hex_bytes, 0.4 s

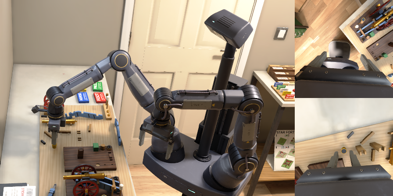R -258 1148 1498, 0 100 0, -8 0 100, 36. L 163 957 1254, 0 100 0, -84 0 55, 110. Base. Camera 1208, 7 50 86, 99 -14 0

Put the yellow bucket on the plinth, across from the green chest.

80980191B800800800ACC800800800800800800000800800800
